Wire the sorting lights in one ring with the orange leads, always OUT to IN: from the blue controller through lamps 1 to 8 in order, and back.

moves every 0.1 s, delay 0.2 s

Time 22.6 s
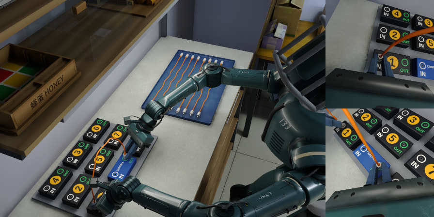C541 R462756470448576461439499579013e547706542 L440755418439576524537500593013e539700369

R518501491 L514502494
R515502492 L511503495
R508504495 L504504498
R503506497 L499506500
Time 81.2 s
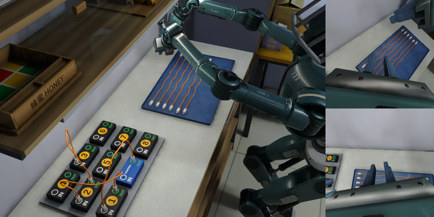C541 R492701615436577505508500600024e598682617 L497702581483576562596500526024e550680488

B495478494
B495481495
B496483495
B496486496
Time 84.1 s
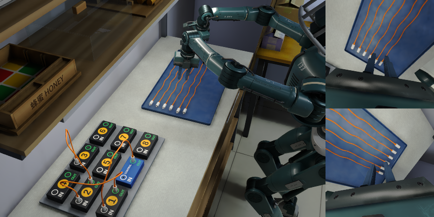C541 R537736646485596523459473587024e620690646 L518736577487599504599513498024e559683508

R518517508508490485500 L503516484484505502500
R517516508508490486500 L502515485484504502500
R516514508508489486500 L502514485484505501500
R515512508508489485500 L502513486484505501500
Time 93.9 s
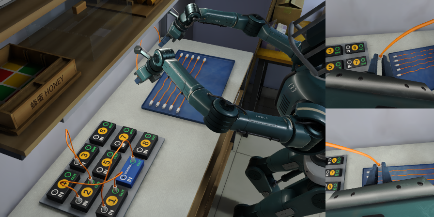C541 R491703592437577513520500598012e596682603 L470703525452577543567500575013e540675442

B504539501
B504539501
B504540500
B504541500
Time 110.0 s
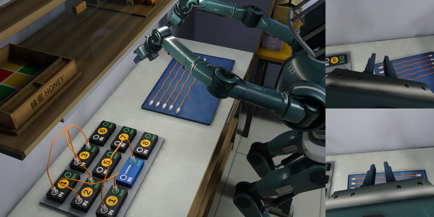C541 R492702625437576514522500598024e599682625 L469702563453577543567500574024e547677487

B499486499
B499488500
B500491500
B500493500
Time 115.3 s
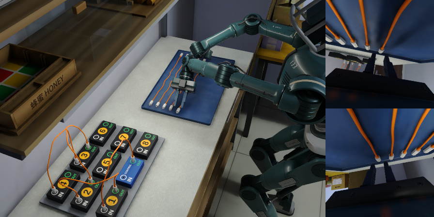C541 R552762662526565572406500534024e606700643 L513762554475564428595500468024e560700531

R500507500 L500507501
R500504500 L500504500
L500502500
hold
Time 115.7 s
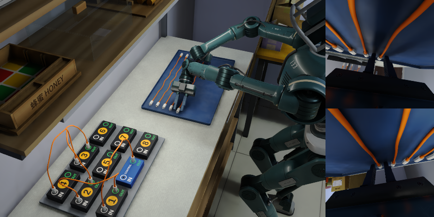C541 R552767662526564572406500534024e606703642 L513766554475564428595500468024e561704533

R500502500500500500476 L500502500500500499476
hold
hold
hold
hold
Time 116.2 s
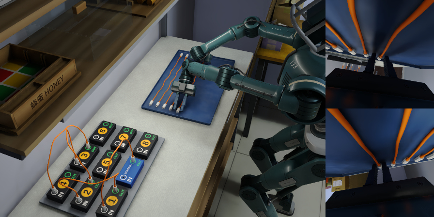C541 R552767662526564572406499534015e606703642 L513766554475564427595500468024e561705533

hold
hold
hold
hold
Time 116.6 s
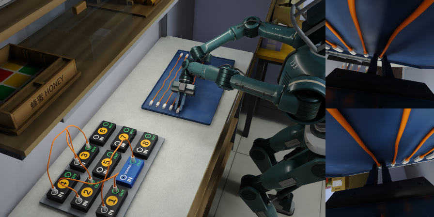C541 R552767662525564572406499534013e605703642 L513766554475564428595500468013e561705533

hold
R501484498497501501500 L500484502503498500500
R502467495495502504500 L500467504506496501500
R503460492492504508500 L498461505511493503500
R504468490489505510500 L496469506514492503500
R501474488488506510500 L492474505516491503500
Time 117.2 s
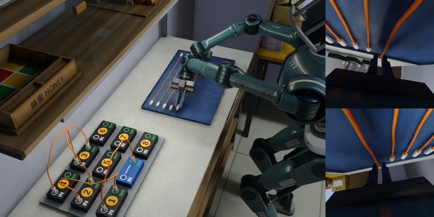C541 R552760661525567570406498535013e607699644 L513759555476567430595502470013e560699531

R498476486488506510500 L489475504516491504500
R494477483488506511500 L487476501516491504500
R491478481488506511500 L484479499516491504500
R488479478488506511500 L482480497516491503500
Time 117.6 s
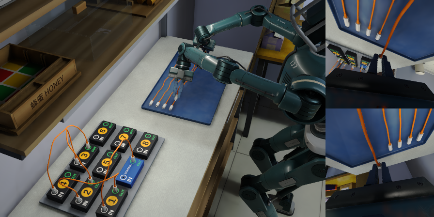C541 R553748656519581555410492543013e613692650 L510747557480580443598513484013e557689524

R486479477488506511500 L480479495516491503500
R484478475488506511500 L478478493516490504500
R482477473489506511500 L478477493516491504500
R479476471489506511500 L477476492516491504500
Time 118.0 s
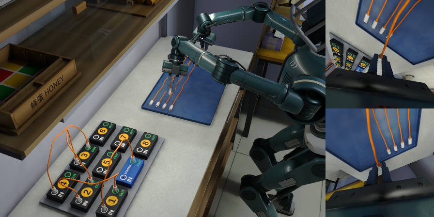C541 R548738647510592538416487553013e615688651 L502738556482590461598520501013e554684515

R478476469488505511500 L477475492516491504500
R476475467488505511500 L478476493516491504500
R475475465488506511500 L480476495516491504500
R474476463488506511500 L482476496516491504500
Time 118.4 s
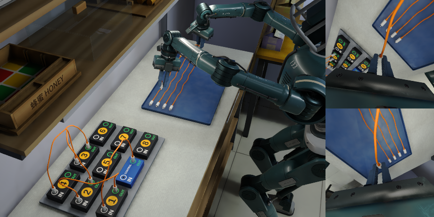C541 R540728635497598521423485562012e613685648 L493728552480596480595524520013e552679506

R472477462488506511500 L483477498516491504500
R471479462489506511500 L485478500516491504500
R470480462489505511500 L487479501516491504500e500493483
R469481463488505512500 L488482503516491504500e501494483
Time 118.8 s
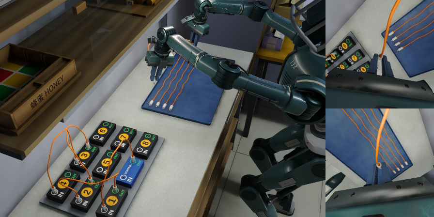C541 R532719621485599506430486570012e608683642 L486719550476597498590523536013e552677499

R468483465488506512500 L488485505516491504500
R468487468488506511500 L489487507517491504500
R470489470489506511500 L491488508517491504500
R473490473489506512500 L494489508516491504500
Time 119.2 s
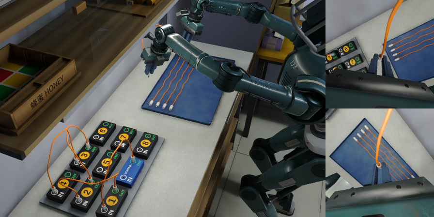C541 R519710604470595490439489578012e603682634 L480710551468593517583519553013e552675492

R476490477488506512500 L497490509516491503500
R481493481488506511500 L500493509516491503500
R486495485489505510500 L502496509515492503500
R492498491493503507500 L502498506510495502500
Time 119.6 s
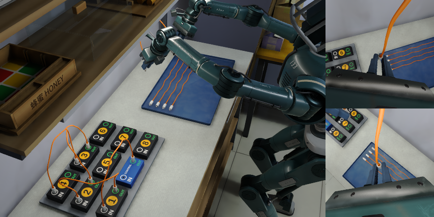C541 R506705590452585476448495585012e600683629 L477705555458584535573508568013e552675484

L501499503504498501500
hold
hold
hold
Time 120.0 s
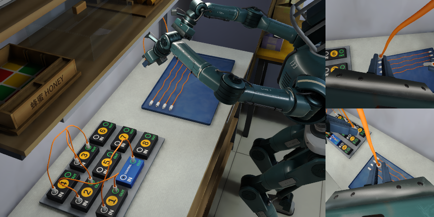C541 R503704586443576469453500588012e600686631 L477704557452576543567499574013e552677479

B500501500
B500504500
B501507500
L500500499 B501509500
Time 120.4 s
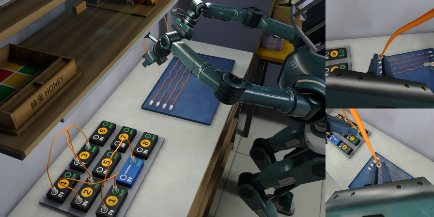C541 R503704586443577469453500588012e600686631 L477704557452576543567500574013e552677478

B501511500
B501514500
B501517500
B501520500
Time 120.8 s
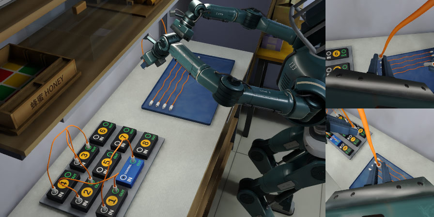C541 R501704583443577469453500588012e598686627 L476704555452576543567500574013e550676475

B502522500
B502523500
R500500500 B502525500
B502528500
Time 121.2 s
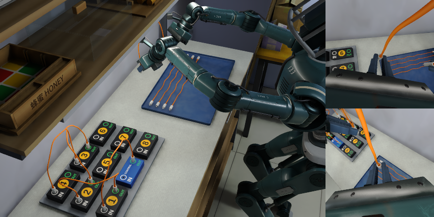C541 R497704575443577469453500588012e595686620 L472704547452576543567500574013e547676468

B502530500
B502532500
B502533500
B503535500
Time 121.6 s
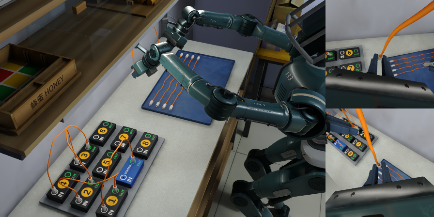C541 R493704566443577469453500588012e590686610 L467704538452576543567500574013e542676457

B503536500
B503537500
B503538500
B503539500
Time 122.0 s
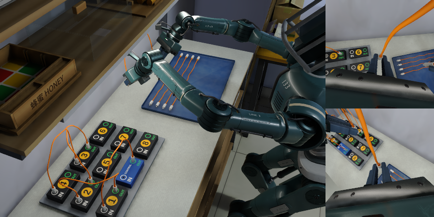C541 R487704553443577469453500588012e583686596 L461704525452576543567500574013e535676444

B503540500
B503540500
B503541500
B503541500
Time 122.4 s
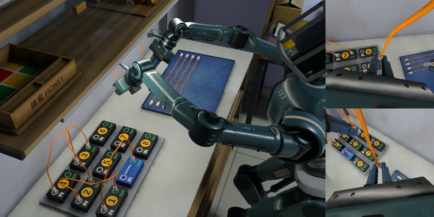C541 R478704536443577469453500588012e576686582 L453704508452576543567500574013e528676429

B503541500
B503541501
B503540501
B503540500
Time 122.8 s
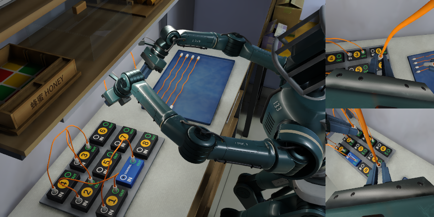C541 R471704521443577469453500588012e568686566 L445704492452576543567500574013e520676413

B503539500
B503538500
B503537500
B503536500
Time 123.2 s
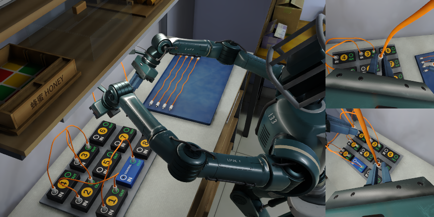C541 R463704505443577469452500588012e561686550 L438704477452576543567500575013e513676398

B503535500
B502534500
B502532500
B502530500
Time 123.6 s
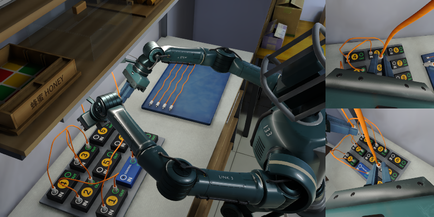C541 R456704491443577469452500588012e554686536 L431704463452576543567500575013e506676384

B502528500
B502526500
B502524500
B502521500
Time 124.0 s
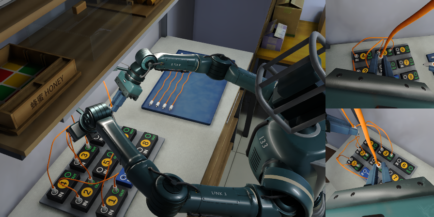C541 R451704479443577469452500588012e548686525 L425704451452576543567500575013e500676372

B502519500
B501517500
B501515500
B501512500
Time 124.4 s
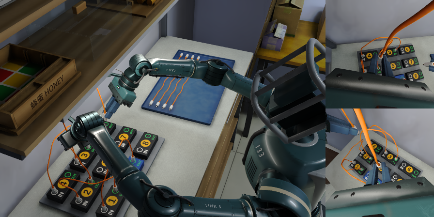C541 R446704471443577469452500588012e544686516 L421704443452576543567500575013e496676364

B501509500
B500507500
B500504500
hold
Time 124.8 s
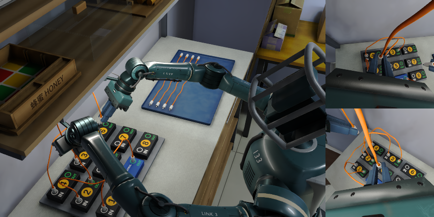C541 R444704466443577469452500588012e541686511 L418704438452576543567500575013e494676359

hold
hold
hold
R499503500 L499503500
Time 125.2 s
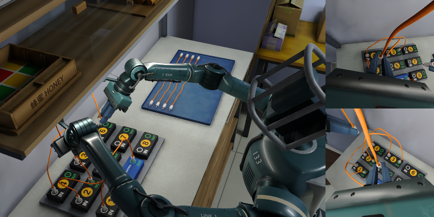C541 R444704465443577469452500588012e541686510 L418704437452576543567500575013e493676358

R493520500 L492520503
R486539499 L485539506
R484551498 L482550506
R486551499 L484550505
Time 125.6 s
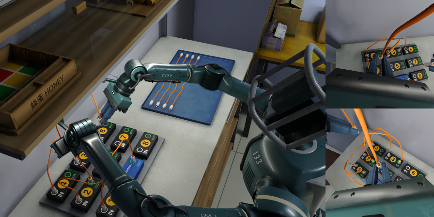C541 R443706465443576469452500588012e540688510 L417706437452576543567500575013e493678359

R493551499 L491550503
R498551498501500500500 L497550505
R500546490 L496545517500499500500
R500537480 L493537530
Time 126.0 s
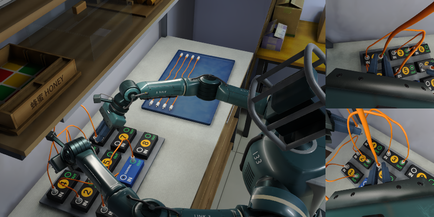C541 R437725464444576469452500588012e538698508 L411725439452576543567500574013e490688363

R500530479 L493529531
R500524486 L495523524
R500518491 L497517513
R500513497 L499513505
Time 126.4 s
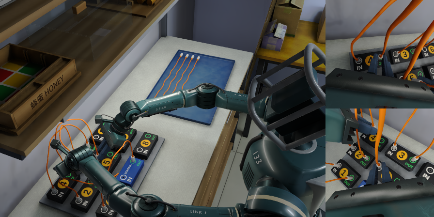C541 R437745458443577470452500588012e538706506 L408745449452577543566500575013e489697374

R500508500 L500507500
R500504501 L500504500
hold
hold
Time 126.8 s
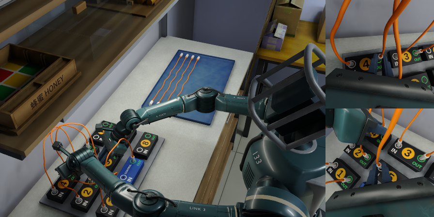C541 R437751456443577469452500588012e537709505 L407750452452577543566500575013e489701379

hold
hold
hold
R500502499 L501503499
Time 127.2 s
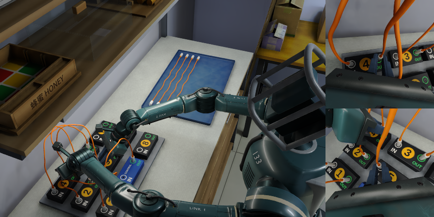C541 R437751456443577469452500588012e537710505 L407751452452577543566500575013e489701379

R501505499 L502506499
R501508499 L502509499
R501509500 L501509500
R500509501 L500509500
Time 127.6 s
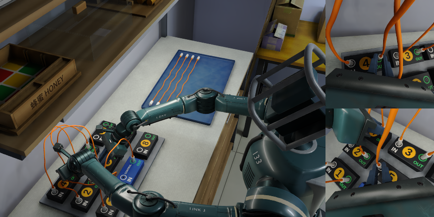C541 R437752455443577469452500588012e537710505 L407752452452577543566500575013e489701379

R501512501501500498500 L500510499499500499500
R501515501 L500514499
R502515500501500497500 L501516499498500498500
R502517500501500496500 L502517498497500497500
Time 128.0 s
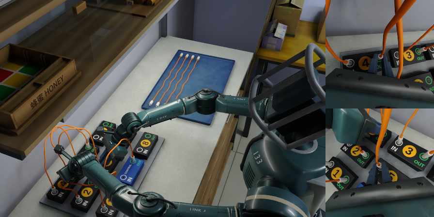C541 R437754456443576470453499588012e538711505 L407754452451576543566500575013e489703379

R502518500 L502520498
L502519498
hold
hold
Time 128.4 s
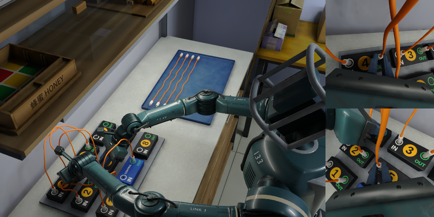C541 R437755456442576469453500588012e537712504 L407756452451576543566500575013e489704380

R501512500 L501511499498501497500
R500506500501500497500 L501505499499501498500
R500502500500500499500 L500502499499500499500
R500499499 L500499499
R500498499 L500498499500500500500
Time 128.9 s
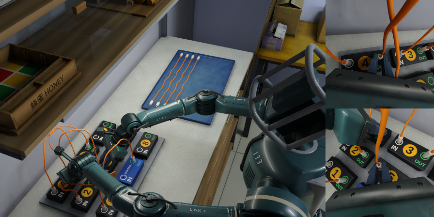C541 R437755456443576469453500588013e537712504 L407756452452576543566500575013e489704379

hold
hold
hold
R500498500500500501512 L500498500500500500511
hold
